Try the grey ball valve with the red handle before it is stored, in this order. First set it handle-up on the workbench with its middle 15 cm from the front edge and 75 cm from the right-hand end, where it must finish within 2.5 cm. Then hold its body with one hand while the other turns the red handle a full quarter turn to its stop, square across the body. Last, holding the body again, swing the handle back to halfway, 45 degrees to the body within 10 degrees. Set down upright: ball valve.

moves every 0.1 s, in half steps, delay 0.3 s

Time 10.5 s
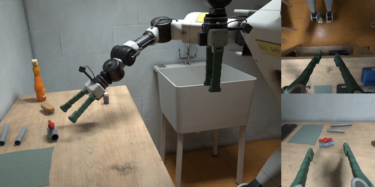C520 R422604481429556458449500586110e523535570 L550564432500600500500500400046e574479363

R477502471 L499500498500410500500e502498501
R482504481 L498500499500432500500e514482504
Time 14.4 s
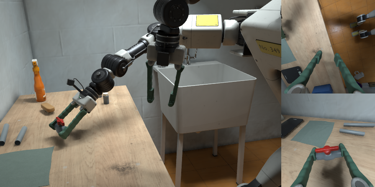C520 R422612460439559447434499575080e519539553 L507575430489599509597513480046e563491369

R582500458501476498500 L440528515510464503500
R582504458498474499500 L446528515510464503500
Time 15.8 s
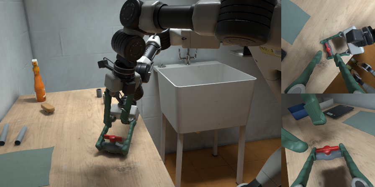C520 R470618436472556422406500533080e520542560 L475593438478596515576507564046e551512383

hold
R500500500500500500514
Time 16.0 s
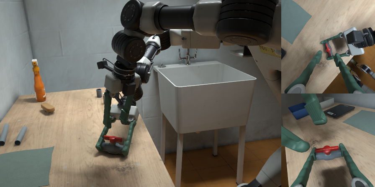C520 R470618435473556422406500533080e520542559 L475593437477596515575507566046e551511383

R500500500
hold
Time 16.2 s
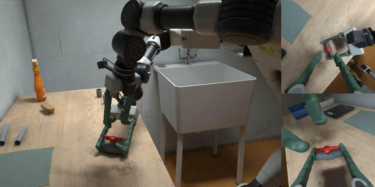C520 R470618436473556422406500533080e520542559 L475593438477596515575507566046e551511383

hold
hold
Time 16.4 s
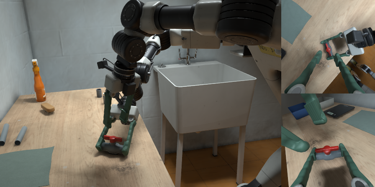C520 R470619436473556422406500533080e520542560 L475593437477596515575507566046e551511383

hold
L498510501500498500500
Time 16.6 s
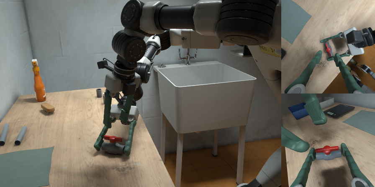C520 R470618436473556422406500533094e520542560 L475593437477596515575507566046e551511383

L495526505501496498500
L492538506502494499500
L488542507502494501500
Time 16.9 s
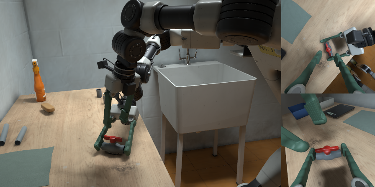C520 R470618436473556422406500533094e520542560 L475594437477596515575507566046e551511383

L490532506502494501500
L497514503
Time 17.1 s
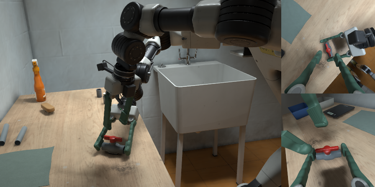C520 R470618436473556422406500533094e520542560 L475596438478596515574506567046e551513384

hold
hold
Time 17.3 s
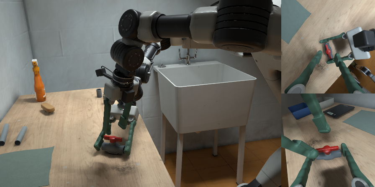C520 R470619436473556422406500533094e520542559 L473602439478596516572506569046e549517385

hold
R500502500500500500476 L498506501
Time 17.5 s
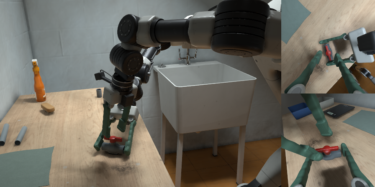C520 R470619436473556422406500533094e520542559 L473603439477596516572505570046e549517385

L495512503
R500500500 L495520503
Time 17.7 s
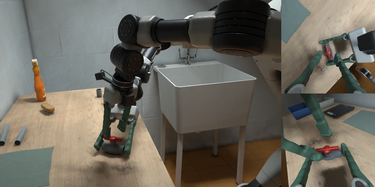C520 R470618436473556422406500533094e520542560 L473603439477596516572505570046e549517384

L493526504
L493530504
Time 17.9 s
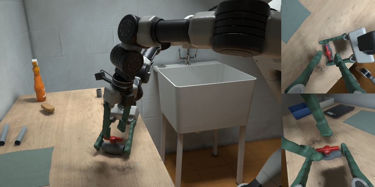C520 R470619436473556422406500533090e520542560 L473603439477596516572505570046e549518385

L493528504
L495518503
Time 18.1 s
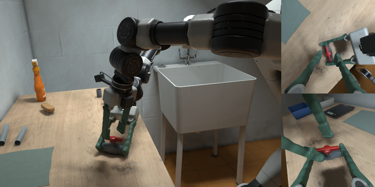C520 R470619436473556422406500533080e520542560 L472606440477596516572505570046e549520386

L499510502
L499504502
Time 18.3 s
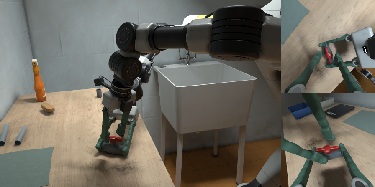C520 R470619436473556422406500533080e520542559 L472608440477596516572505570046e548521387

hold
hold
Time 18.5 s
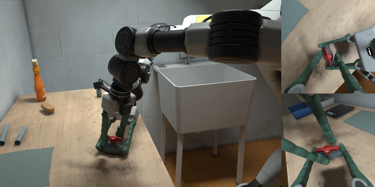C520 R470619436473556422406500533080e520542559 L471611440477596516572505570046e548523387

L500500500500500500475
hold
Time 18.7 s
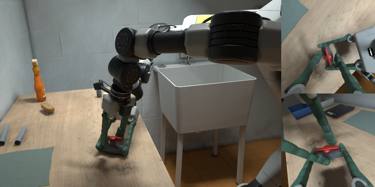C520 R470619436473556422406500533080e520542559 L471611441477596516572505570046e548523388

hold
hold
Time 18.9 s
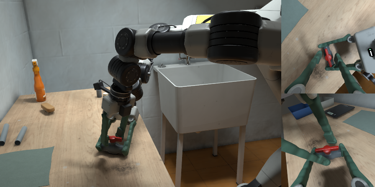C520 R470619436473556422406500533080e520542560 L471611441477596516572505570046e548523388

hold
hold
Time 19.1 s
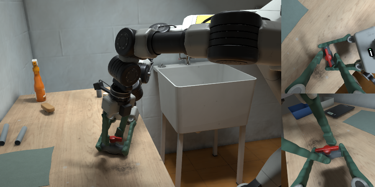C520 R470619436473556422406500533080e520542560 L471611441477596516572505570026e548523388

L501500498
hold
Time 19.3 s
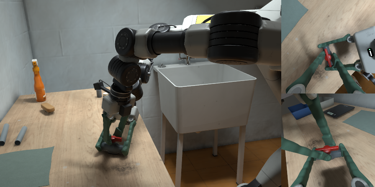C520 R470619436473556422406500533080e520542559 L471611441477596516572505570022e548523388

hold
hold
Le496510499
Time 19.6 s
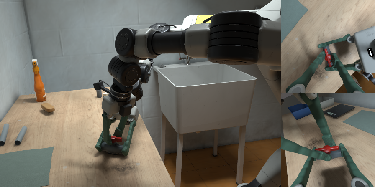C520 R470619435473556422406500533080e520542559 L471611441477596516571505570022e548523387

Le494524498
Le494528498
Le496526499
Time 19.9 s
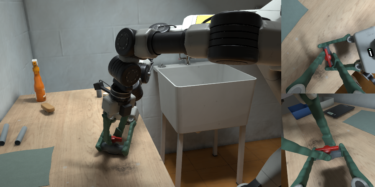C520 R470619436473556422406500533080e520542559 L471611441477596516571505570022e548524387

Le496526501
Le498528501
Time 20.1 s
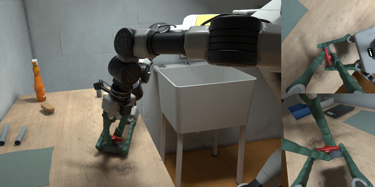C520 R470618436473556422406500533080e520542559 L471611441477596516571505570022e548526387

Le498526501
L498500499e499524502
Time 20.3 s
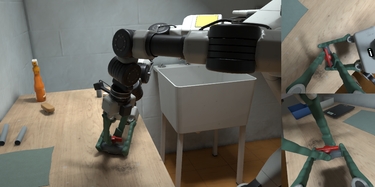C520 R470619435473556422406500533080e520542559 L471611441477596516571505570022e547529387

Le498526506
Le498526508
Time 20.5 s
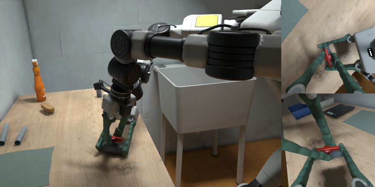C520 R470619436473556422406500533080e520542559 L471611441477596516571505570022e547533387

Le498524508
L500500500498504501500
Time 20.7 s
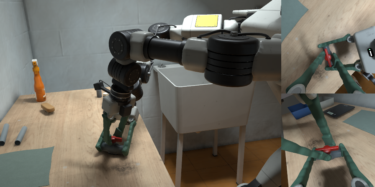C520 R470619436473557422406500533080e520542559 L471611441477596516572505570022e547536388

L501500498498512501500
L500500500497522503500
